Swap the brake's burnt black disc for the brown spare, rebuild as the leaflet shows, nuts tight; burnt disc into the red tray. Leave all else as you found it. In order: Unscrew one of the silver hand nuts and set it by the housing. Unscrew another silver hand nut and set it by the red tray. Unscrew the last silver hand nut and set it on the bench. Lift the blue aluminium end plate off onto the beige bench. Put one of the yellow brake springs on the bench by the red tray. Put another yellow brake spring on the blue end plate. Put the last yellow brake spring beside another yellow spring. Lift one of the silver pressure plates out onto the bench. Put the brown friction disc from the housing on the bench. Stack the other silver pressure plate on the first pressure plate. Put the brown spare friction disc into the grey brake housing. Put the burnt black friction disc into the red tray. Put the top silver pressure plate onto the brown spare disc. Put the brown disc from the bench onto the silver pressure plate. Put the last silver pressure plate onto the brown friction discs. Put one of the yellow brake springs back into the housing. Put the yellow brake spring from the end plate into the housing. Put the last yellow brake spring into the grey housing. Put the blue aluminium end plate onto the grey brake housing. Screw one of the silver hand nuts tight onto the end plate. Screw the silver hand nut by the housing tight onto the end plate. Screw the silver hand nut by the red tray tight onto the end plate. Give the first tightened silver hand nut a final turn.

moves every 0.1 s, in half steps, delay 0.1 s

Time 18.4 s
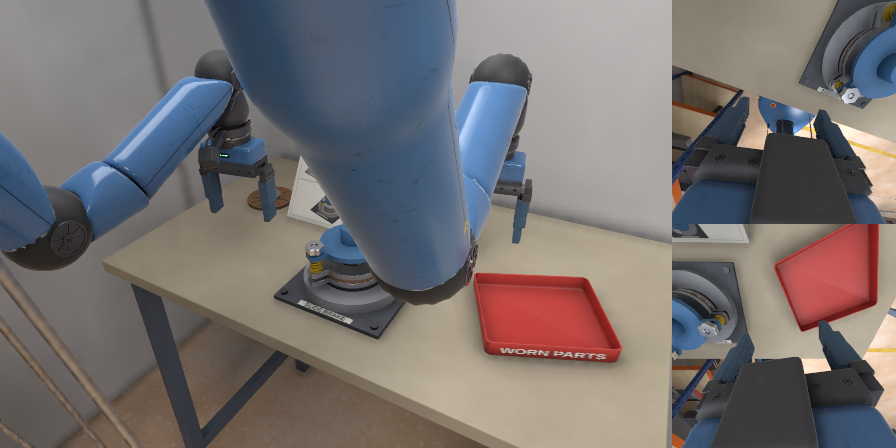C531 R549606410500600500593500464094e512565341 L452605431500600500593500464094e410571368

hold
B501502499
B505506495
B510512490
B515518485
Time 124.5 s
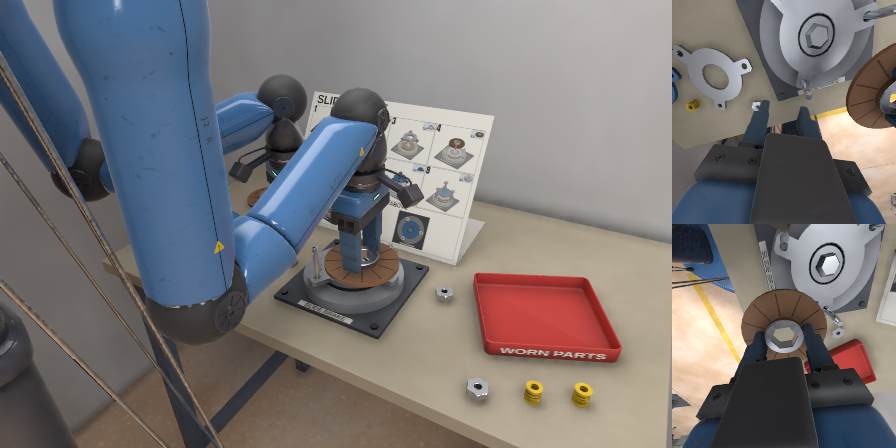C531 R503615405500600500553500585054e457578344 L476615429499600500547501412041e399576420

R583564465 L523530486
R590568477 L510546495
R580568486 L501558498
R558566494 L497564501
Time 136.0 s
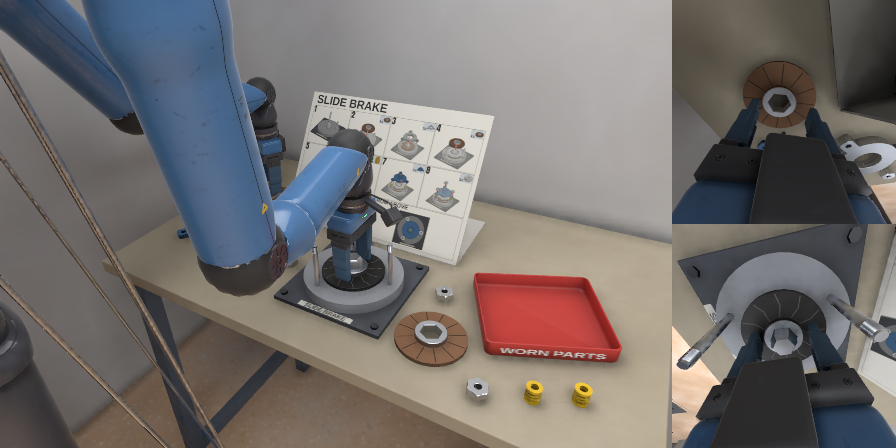C531 R499639434500600500553500585067e467578361 L450638523500600500547500412067e406564458

L495510508
L499516502
L500524500
L500528500
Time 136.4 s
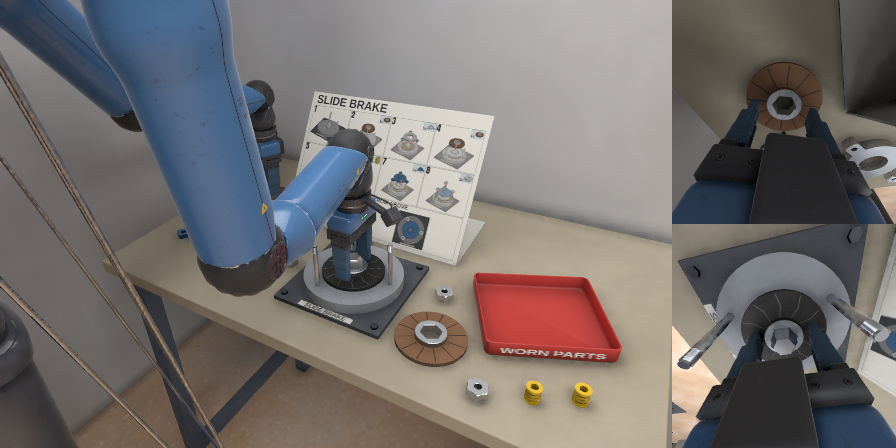C531 R499639434500600500553500585067e467578361 L449641525500600500547500412067e406563460

L500522500
R500500500500500500460 L500512500500500500460
R500500500500500500460 L500504500501500498460
R500500500500500500460 L500500500501500498460
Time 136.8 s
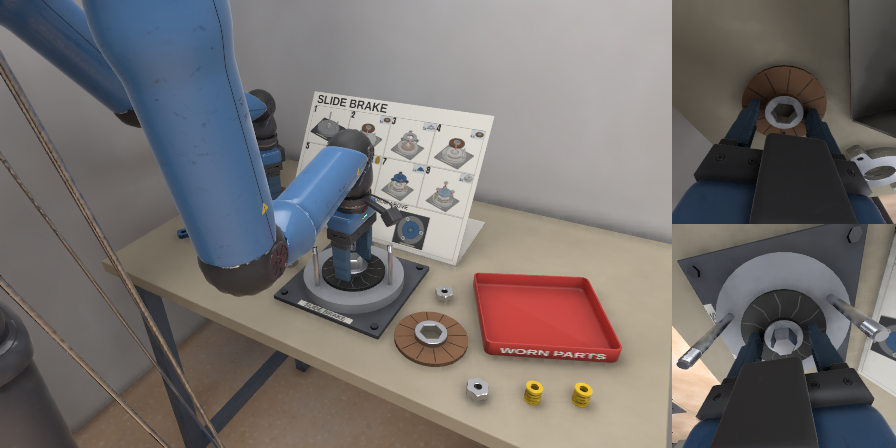C531 R499639434500600500553500585067e467578361 L449646525500600500547500412067e407562462

L499500497500500500460
R498498499500500500460 L498500499500500500490
R500498500500500500490 L500500500500500500490
R500496500500500500490 L500498500500500500490
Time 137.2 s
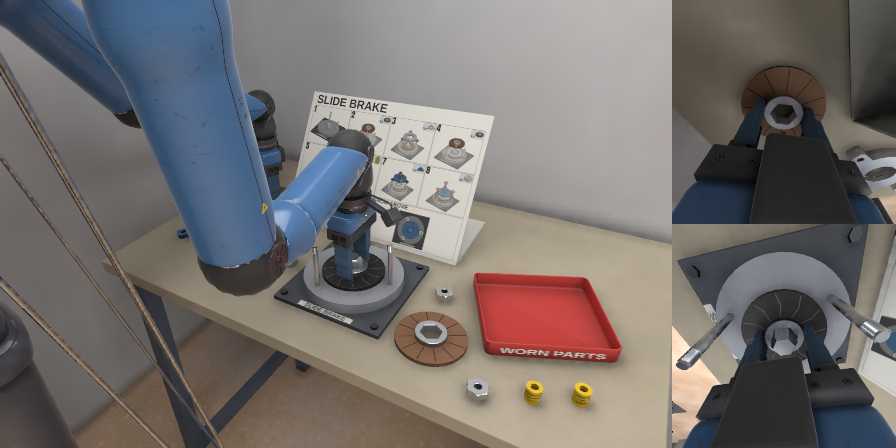C531 R499639434500600500553500585054e467578361 L449646525500600500547500412054e407562461

R500486500500500500490 L500490500
R500474500 L499480497
R500464500 L496468483
R500456500 L492460464
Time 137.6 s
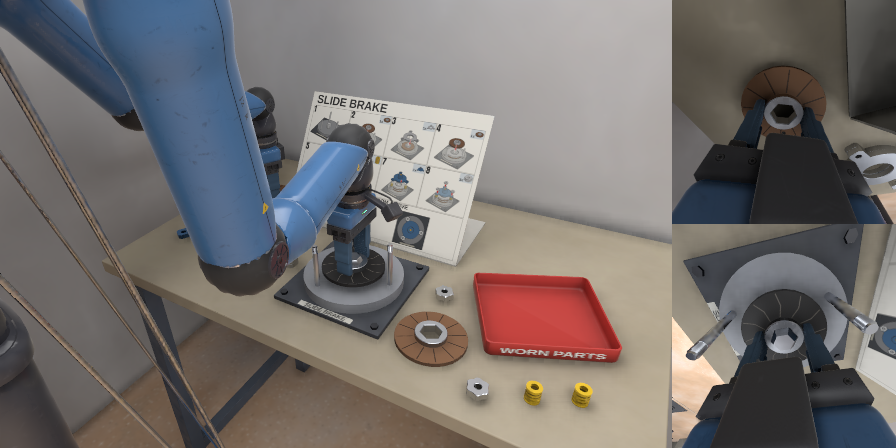C531 R499635434500600499553501585054e467578361 L449644524500600500547500412054e406563460

R500450500 L487456438500502500500
R500446500 L483456414
R498446499 L485458401
R498446499 L490460392499502502500
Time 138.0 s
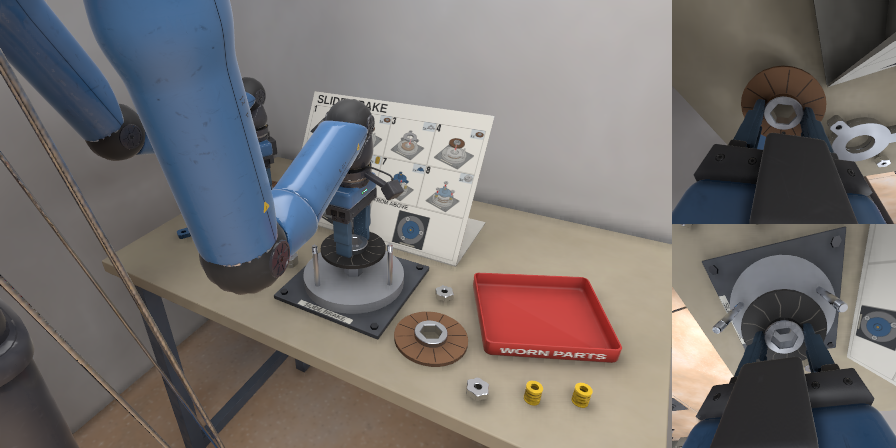C531 R499626434500600500553500585054e467577362 L446635512500600500546500411054e399571447

R498450499 L496460394
R501456498 L504462396
R513466494 L512464401498502499500
R528472489 L521464407
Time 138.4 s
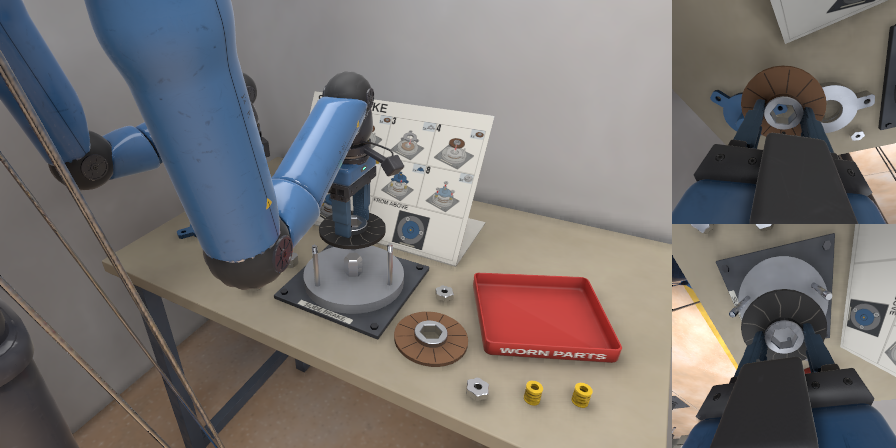C531 R499615434500600500553500585054e468577364 L446626486500600500545500411054e391577431

R551478480 L530464410
R570484471 L537466415
R585488466 L544470419500502500500
R594492463 L552470422
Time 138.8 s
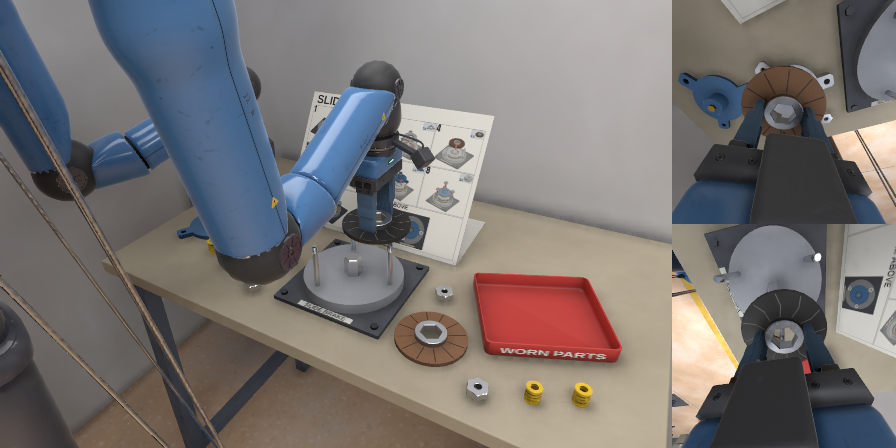C531 R512611429500600500553500585054e471577365 L452618467500600500544500410054e387578424

R597496462 L560472427498502499500
R597502462 L567474431
R597506462 L577478435
R597514462 L583482439500502500500
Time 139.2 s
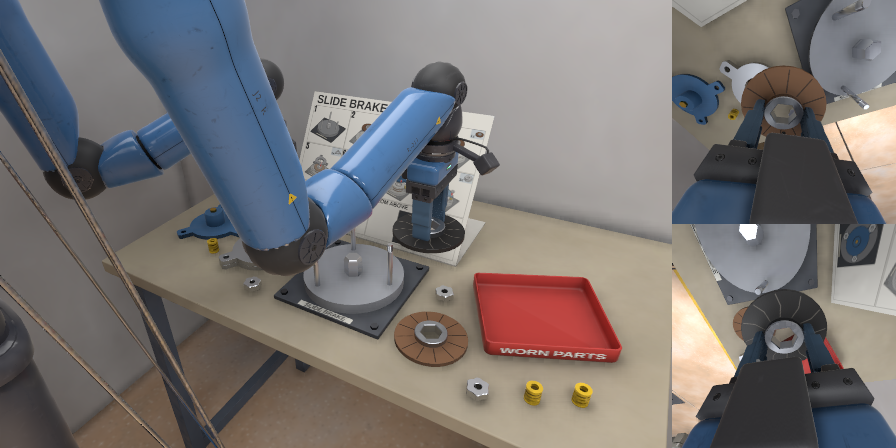C531 R533611421499600500553501585054e478575367 L466613451500600500543500410054e392577424

R597524462 L592486444
R599532463 L597490448498502499500
R597540462 L597498455
R594546463 L589504464
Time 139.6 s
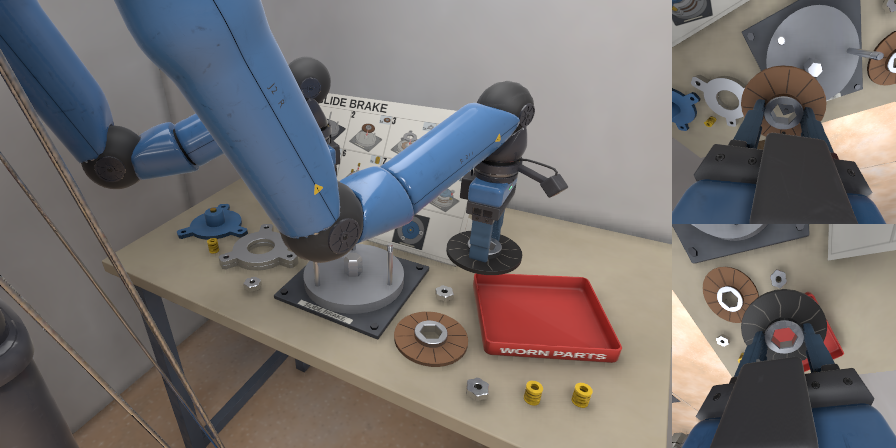C531 R555618413499600500553501585054e489572368 L486611439500600500542500409054e408573424

R588552466 L568514474500502500500
R577556471 L543524484
R556558479 L520538494
R535558486 L506550499
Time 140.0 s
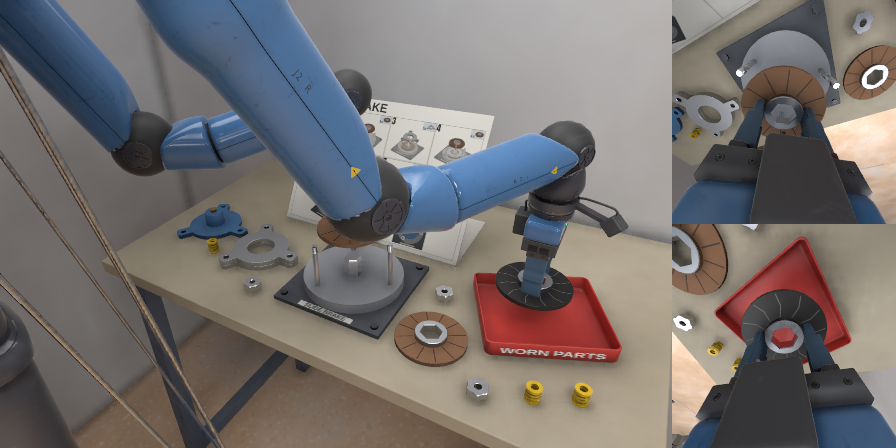C531 R574631405499600500553501585054e501567370 L499616434499600500541500409054e420568424

R515560495 L497552501
R503558499 L497546501
R497540501 L500528500
R497516501 L500510500
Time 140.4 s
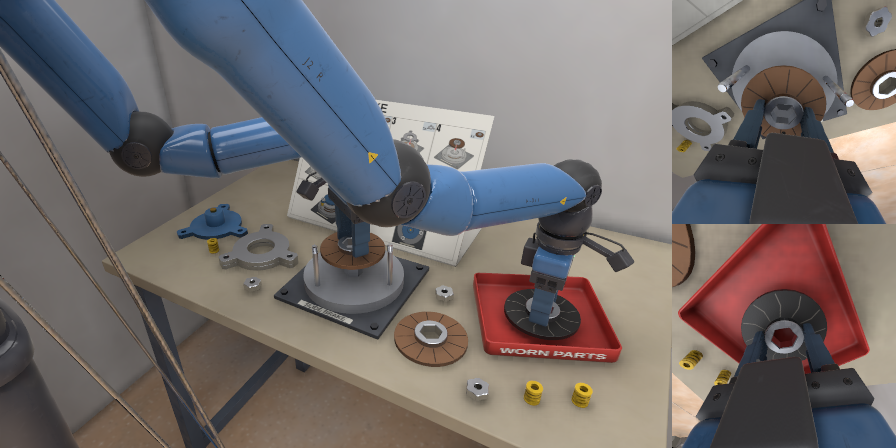C531 R577644404499600500553501585054e507563371 L499627434499600500541500409054e420568424

R497502501
hold
hold
hold
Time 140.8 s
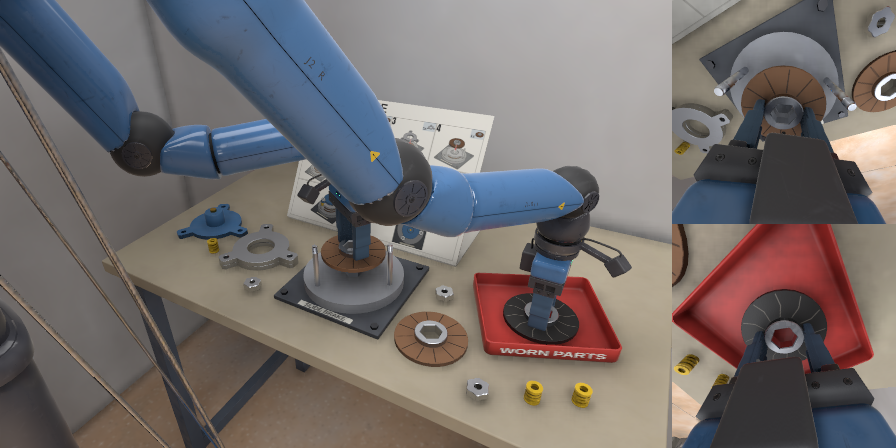C531 R577645404500600500553500585054e508563371 L499628434499600500541500409054e420568424

hold
R500498500 L498496499
L497496498
hold
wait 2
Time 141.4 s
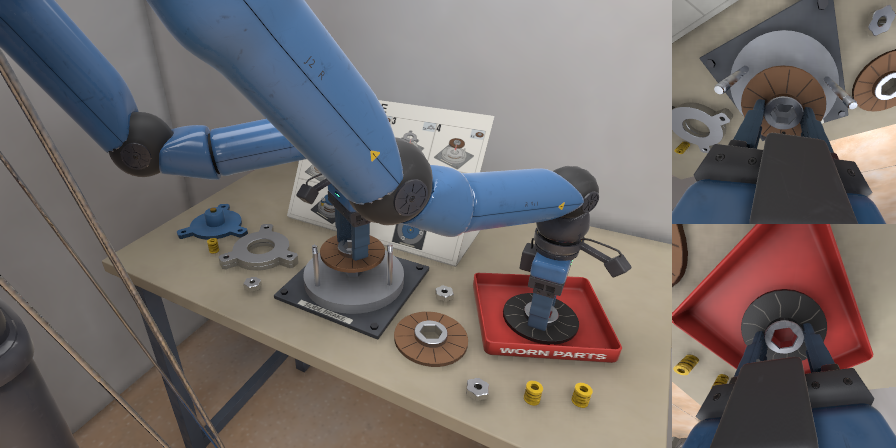C531 R577645404500600500553500585054e508562371 L499628434499600500541500409054e420568424

R498500499500500500513
hold
hold
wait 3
R500492500 L500498500
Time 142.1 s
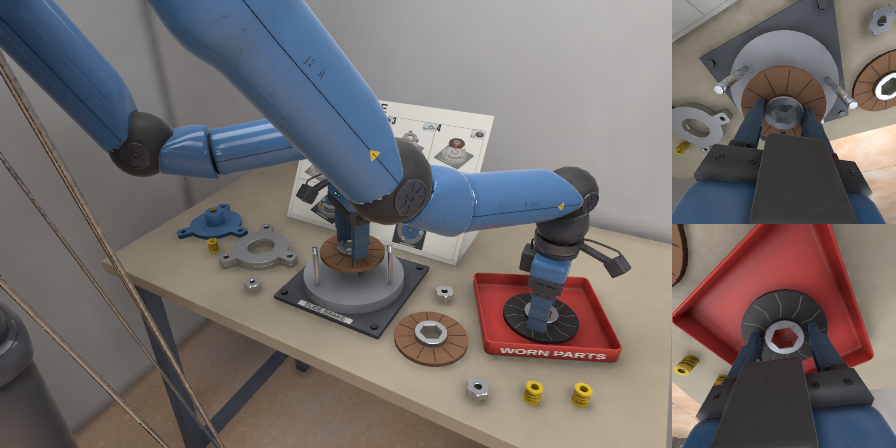C531 R577645404500600500553500585067e508562371 L499628434499600500541500409054e420568424

R498484499 L503502499
R498476499 L503506499
R498472499 L500510500
R493472503500500500474 L498514499
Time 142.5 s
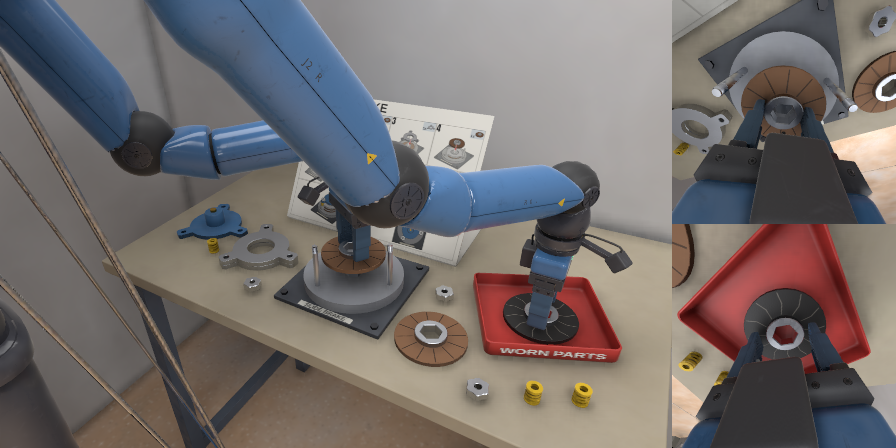C531 R577642404500600500553500585067e507563371 L499629434499600500541500409054e420568424

R480476509 L498518499
R462480516 L498520499
R441484527 L500522500
R422486534 L500522500
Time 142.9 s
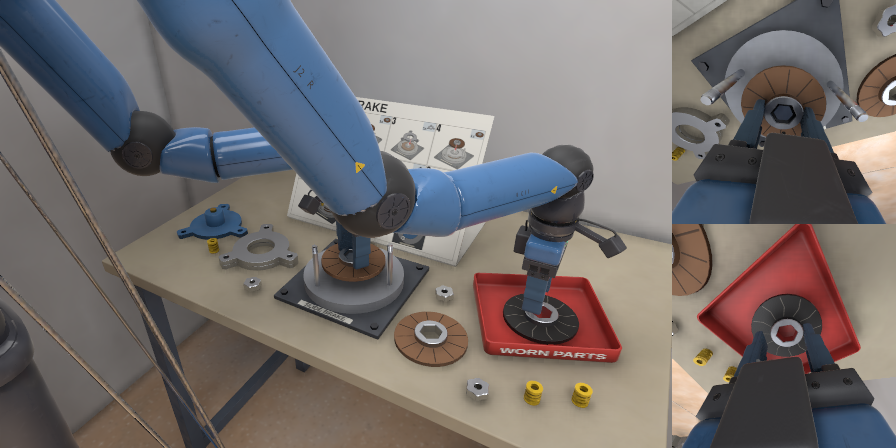C531 R573637406500600500553500585047e502566370 L499633434499600500541500409054e420568424

R412488539 L500518500
R405492542 L500512500
R405494542 L500506500
R409494540 L500502500
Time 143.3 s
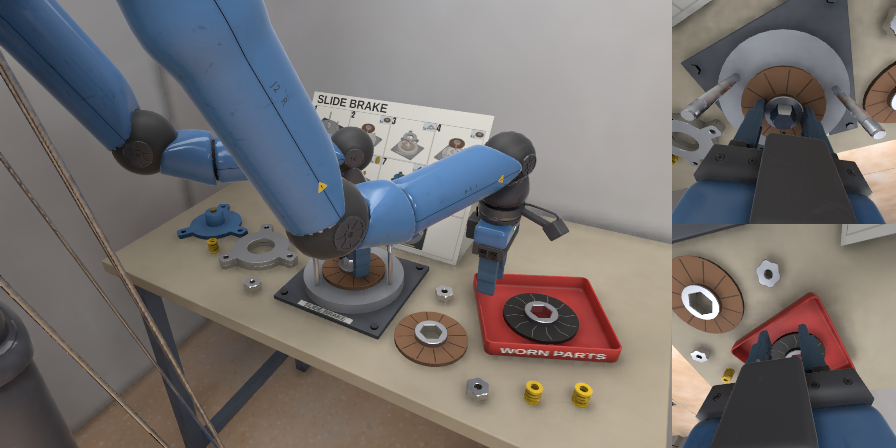C531 R557635413501600500553500585041e488572368 L499638434499600500541500409054e421568424

R417496538
R433498531
R455498519
R475498510
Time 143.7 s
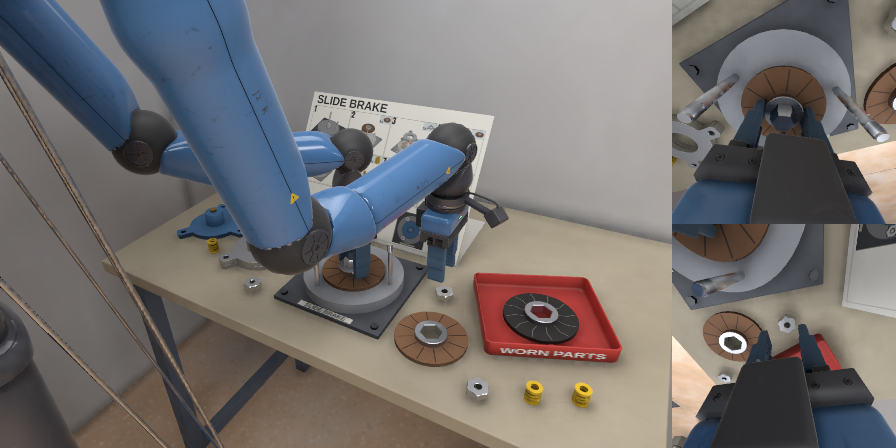C531 R536633422501600499553500585041e479575367 L499638434500600500541500409054e421568424

hold
hold
hold
R500500500
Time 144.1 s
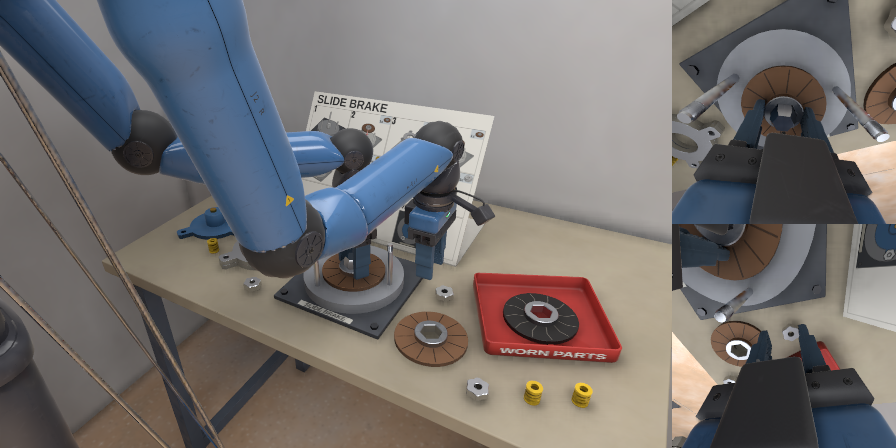C531 R533633424500600500553500585041e478575366 L499638434500600500541500409054e421568424

hold
R500502500
hold
hold
hold
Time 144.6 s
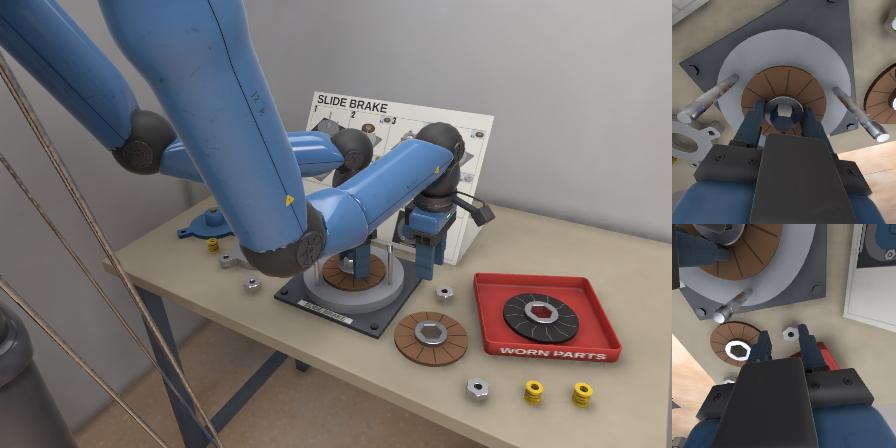C531 R533634424500600500553500585041e478575366 L499638434500600500541500409054e421568424

L500500500500500500514
hold
hold
hold
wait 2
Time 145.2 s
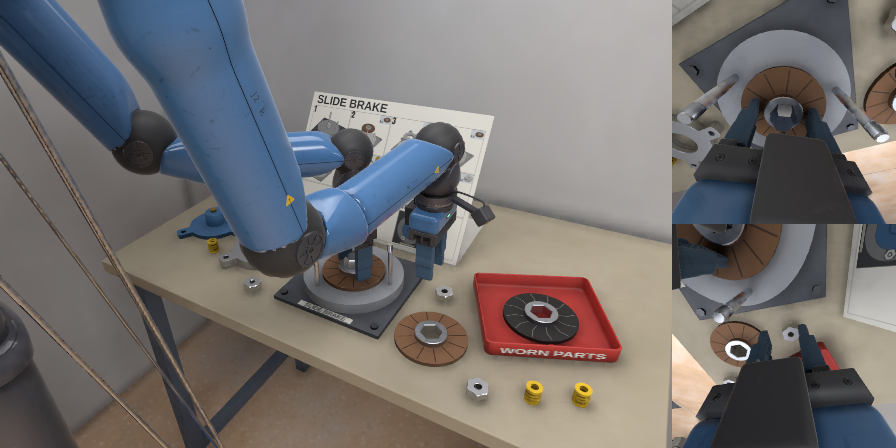C531 R533634424500600500553500585041e478575366 L499639434500600500541500409068e421568424

R500488500 L498492499
R500470500 L498480499
R500452500 L498470499500500500474
R498442499 L500460500
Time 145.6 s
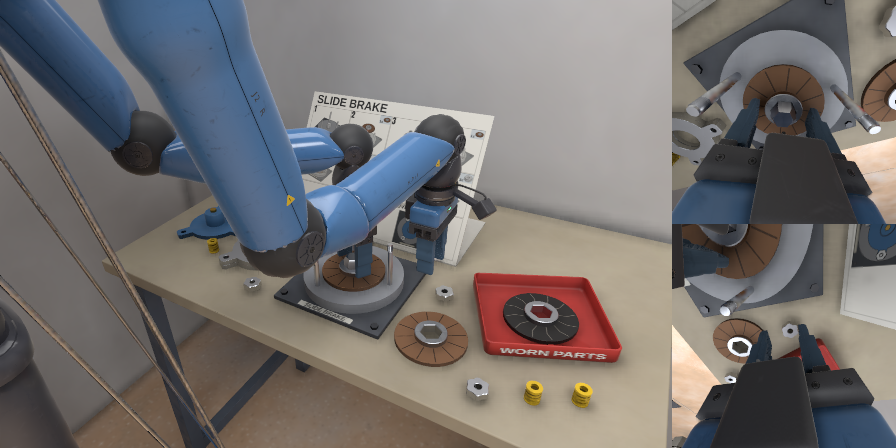C531 R533629424500600500553500585041e478575366 L499636434500600500541500409068e420568424

R491440504 L492456502
R476444511 L477456507
R454454521 L455460514500498500500
R428470532 L430466522
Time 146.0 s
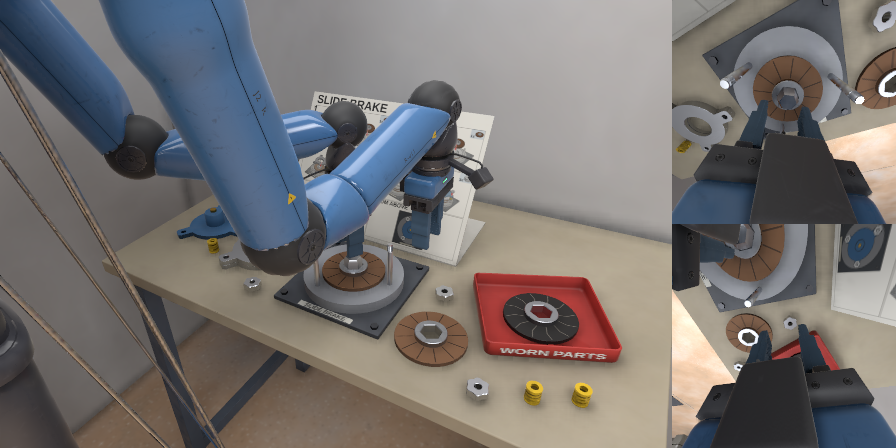C531 R529617425500600500553500585041e478575367 L496626435500600500541500409042e418569424

R405490542 L408476530500496500500
R392504548 L393490534
R385520551 L386506535
R385536551 L385520536501498503500
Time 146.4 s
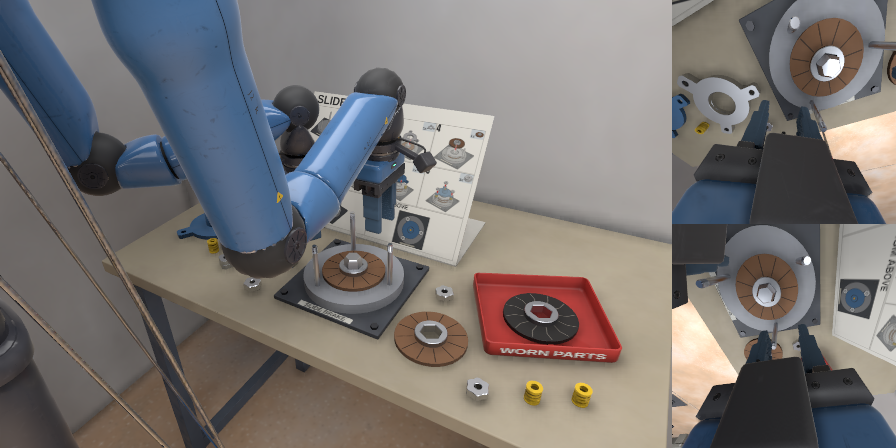C531 R508615435501600500553500585041e472576367 L475622442501600500543499410042e401575423

R385548551 L388530536501496503500
R387556552 L388538536
R391558549 L392542533500496500500
R399558545 L401542530
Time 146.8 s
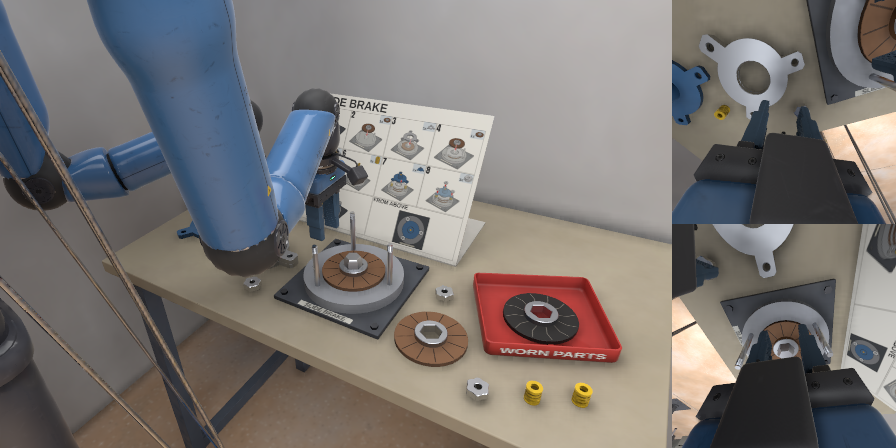C531 R483626446501600499553500585041e466576369 L450629450500600499545499411042e380578419

R418554536 L420540525502498501500
R446546525 L446534518
R472534515 L470524510
R490518508 L491514504
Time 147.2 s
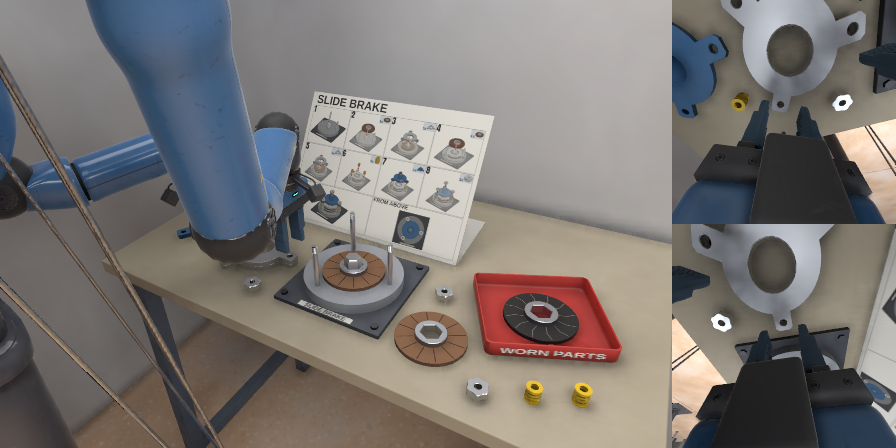C531 R467637453501600499553500585041e463575373 L435637455500600500546499411042e368578412

R499506502 L500506500
hold
L500500500500498500500
hold
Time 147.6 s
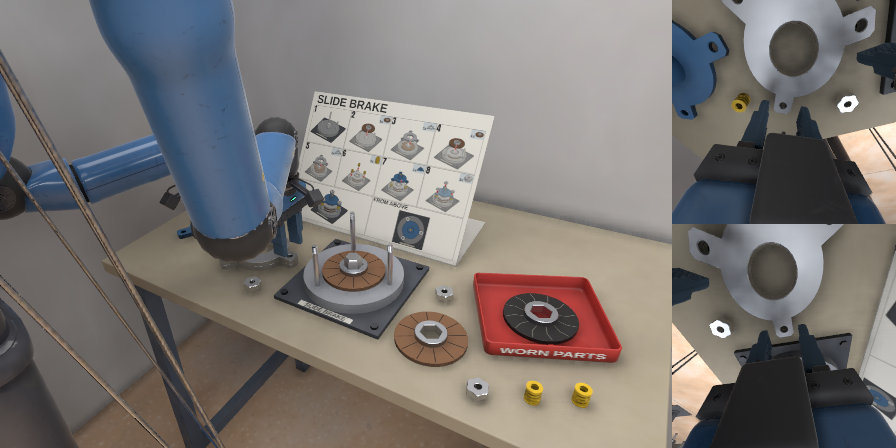C531 R467639453500600500553500585041e463575374 L435638455500600500546500411042e368578411

hold
R500506500 L500506500
R501516498500502500500 L498516499
R501524498 L497524501
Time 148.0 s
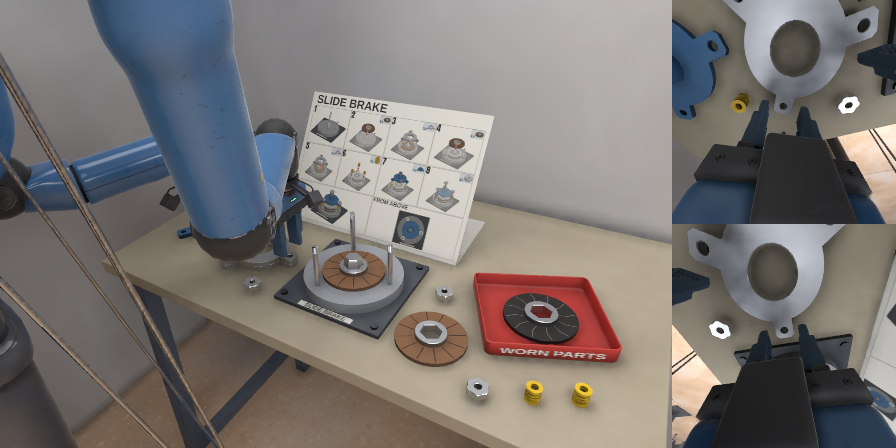C531 R467640453500600500553500584041e463575374 L434639455500600500547500412042e368578411

R500526500 L499528502
R500520500 L500522500
R500512500 L500512500
hold
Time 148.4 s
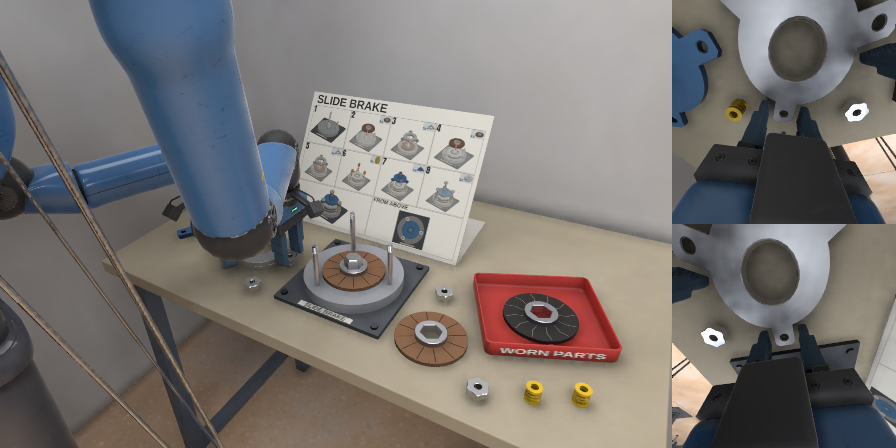C531 R467645453500600500554500584041e463575374 L434645455500600500547500412042e368578411

hold
R500500500500500500460 L501500498500500500460
hold
hold
hold
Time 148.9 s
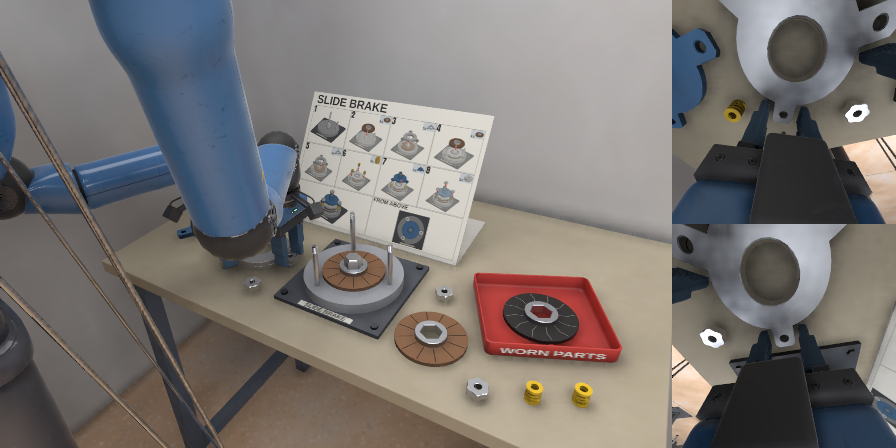C531 R467645453500600500554500584041e463575375 L434645455500600500547500412042e368578411

hold
hold
R500496500 L500496500
R500486500 L500486500
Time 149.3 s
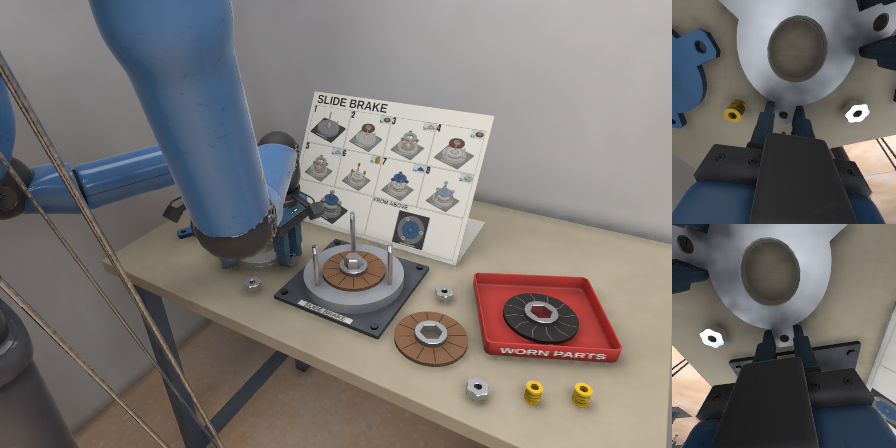C531 R467645453500600500554500584028e463575375 L434645455500600500547500412028e368578411

R501470498 L501470498
R509456494 L509456494
R519448488 L517450487
R535442477 L535446477
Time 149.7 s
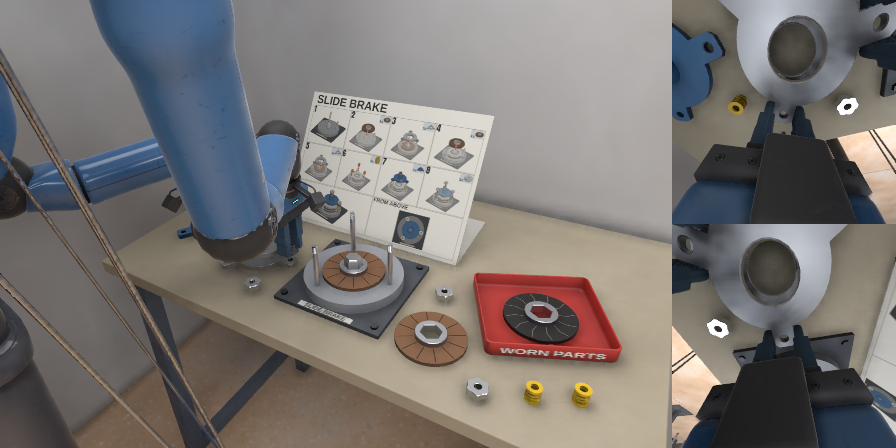C531 R468638453500600499554501584028e463575373 L436638454500600499547499412028e368578411

R551440468 L551444468
R561442463502500501500 L561442463
R568442460 L568442460
R572444458 L570446457
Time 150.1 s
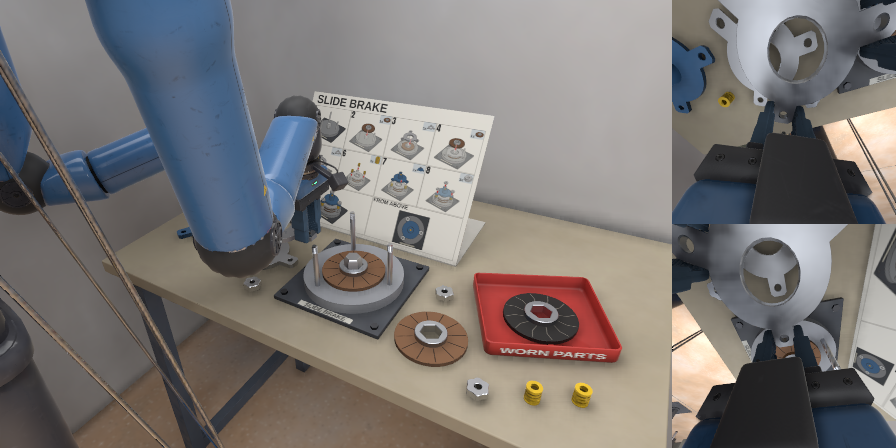C531 R480626445500600500554500584028e465576368 L447626447500600500547500412028e373578416

R570448457 L570450457
R570454457 L570454457
R569462458 L570460457
R569476458 L570474457
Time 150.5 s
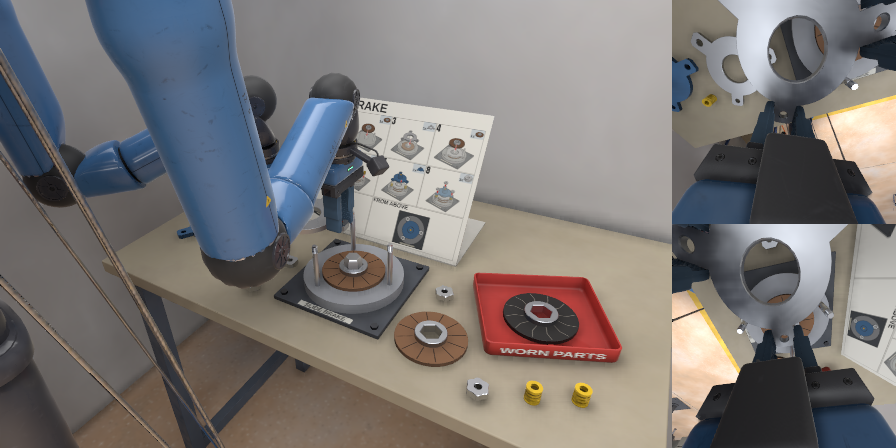C531 R495616436499600500553500585028e467577364 L463616438499600500547500412028e386578420

R569488458 L569486458
R565496461 L563494460
R557504465 L556502464501498498500
R541510476 L539508475
